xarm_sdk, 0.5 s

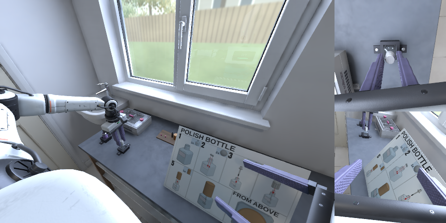R 364 -1 275, 29 85 -44, 96 -24 16, 128. L 334 557 74, 0 0 -100, -96 -27 0, 29. Base. Camera 140 55 590, 66 51 -55, 61 -79 0
right.set_servo_cartesian([363.8, -0.8, 274.9, 159.6, -62.1, 94.1])
right.set_gripper_position(850)
left.set_servo_cartesian([334.3, 556.7, 74.0, 180.0, 0.2, -74.5])
left.set_gripper_position(195)
base.move(0.0, 0.0, 0.0)

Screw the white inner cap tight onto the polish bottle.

left.set_servo_cartesian([334.3, 556.7, 74.0, 179.9, -0.2, -15.2])
